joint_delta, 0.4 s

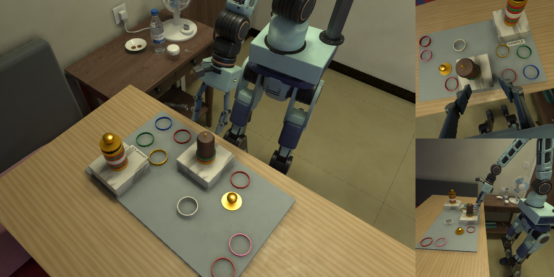R joints 12 13 6 131 -1 15 -2, 477 -50 142, 36 -3 -93, -7 -100 0, 76. Torso joints 425. Base. Camera 1002 274 830, -53 -33 -78, -53 85 0

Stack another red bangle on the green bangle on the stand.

R623595518456532480389500
